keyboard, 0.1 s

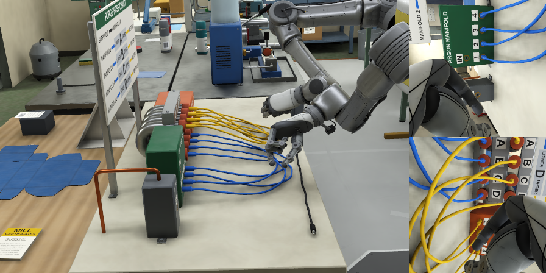R 204 619 1722, -24 59 78, -96 -3 -27, 7, tips 16 34 134, 17 67 135, 7 47 80, -11 43 71. L 169 585 1252, -33 61 -72, 92 2 -40, 7, tips 16 -34 134, 17 -67 135, 7 -47 80, -11 -43 71. Base. Camera 724, -2 37 93, 100 5 0

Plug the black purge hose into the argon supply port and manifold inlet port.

R> d12 f4 s9 e3 x1 L> d11 f8 s19 q2
